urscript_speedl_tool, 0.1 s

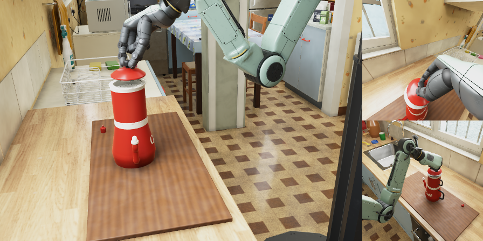R -149 234 952, -34 87 -35, -72 0 70, 7, tips 20 38 149, 21 73 150, 8 54 75, -14 51 67. Camera 538, -1 40 92, 100 4 0

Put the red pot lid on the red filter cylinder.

speedl(in_tool([0.009, -0.003, 0.029, 0.10, -0.03, 0.06]), a=5)
rq_move(255)
set_thumb([0.000, 0.000, 0.000])
set_index([0.000, 0.000, 0.000])
set_middle([0.000, 0.000, 0.000])
set_ring([0.000, 0.000, 0.000])
